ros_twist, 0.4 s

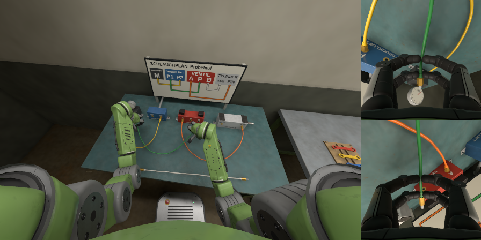R 513 -94 96, 53 11 -84, 56 71 44, 1, tips 19 -8 131, 18 8 131, -18 11 130, -18 -9 130. L 567 300 95, 33 7 -94, -45 89 -10, 1, tips 18 9 130, 18 -8 130, -18 -10 130, -18 10 129. Base. Head 0 54. Camera 106 1 776, 59 0 -81, 0 -100 0

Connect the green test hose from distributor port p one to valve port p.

right_twist: {linear: {x: 0.031, y: 0.034, z: -0.037}, angular: {x: -0.32, y: 0.37, z: 0.50}}
right_gripper: {position: 0.000}
right_thumb: {thumb_x: 0.000, thumb_y: 0.000, thumb_z: 0.000}
right_index: {index_x: 0.000, index_y: 0.000, index_z: 0.000}
right_middle: {middle_x: 0.000, middle_y: 0.000, middle_z: 0.000}
right_ring: {ring_x: 0.000, ring_y: 0.000, ring_z: 0.000}
left_twist: {linear: {x: 0.019, y: -0.061, z: -0.035}, angular: {x: 0.06, y: 0.26, z: -0.56}}
left_gripper: {position: 0.000}
left_thumb: {thumb_x: 0.000, thumb_y: 0.000, thumb_z: 0.000}
left_index: {index_x: 0.000, index_y: 0.000, index_z: 0.000}
left_middle: {middle_x: 0.000, middle_y: 0.000, middle_z: 0.000}
left_ring: {ring_x: 0.000, ring_y: 0.000, ring_z: 0.000}
cmd_vel: {linear: {x: 0.000, y: 0.000}, angular: {z: 0.000}}
head: {pan: 0.00, tilt: 0.00}
